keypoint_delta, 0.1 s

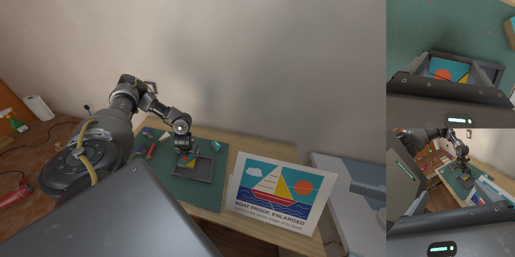R 240 232 61, -69 41 60, 66 0 75, 110. L -26 651 505, 9 93 36, 97 0 -24, 100. Base. Camera 1630, 0 67 74, 100 0 0

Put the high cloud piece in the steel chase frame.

R500500500 L500497500505500499495500501 B500500500
